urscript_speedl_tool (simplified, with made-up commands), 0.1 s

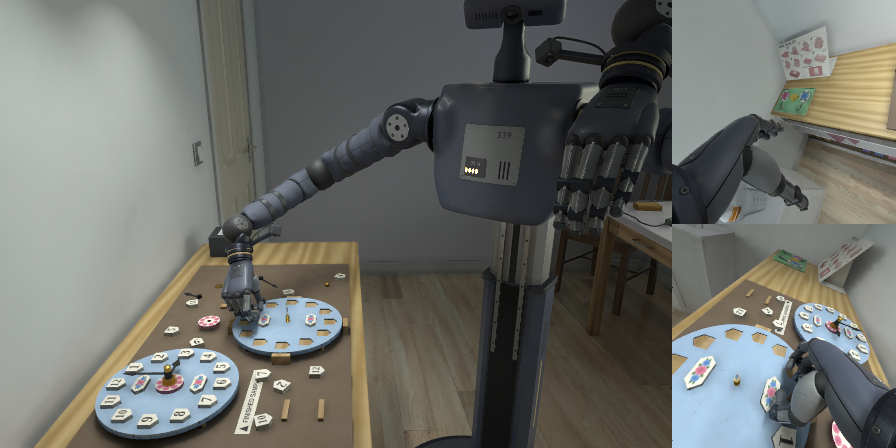R -194 546 1003, 29 95 -4, -14 0 -99, 19, tips 17 23 107, 17 71 107, 6 43 73, -10 40 64, -21 39 58. L 274 151 514, 0 100 0, 66 0 75, 96, tips 15 12 123, 21 -106 124, 4 -106 125, -12 -107 122, -28 -104 102. Base. Camera 607, -1 30 95, 100 2 0

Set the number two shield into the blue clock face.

right: speedl(in_tool([0.114, 0.205, 0.035, -0.08, -0.01, 0.42]), a=5)
right: rq_move(204)
right: set_thumb([0.000, 0.000, 0.000])
right: set_index([0.000, 0.000, 0.000])
right: set_middle([0.000, 0.000, 0.000])
right: set_ring([0.000, 0.000, 0.000])
right: set_little([0.000, 0.000, 0.000])
left: speedl(in_tool([0.000, 0.000, 0.000, 0.00, 0.00, 0.00]), a=5)
left: rq_move(0)
left: set_thumb([0.000, 0.000, 0.000])
left: set_index([0.000, 0.000, 0.000])
left: set_middle([0.000, 0.000, 0.000])
left: set_ring([0.000, 0.000, 0.000])
left: set_little([0.000, 0.000, 0.000])
set_base([0.000, 0.000, 0.00])
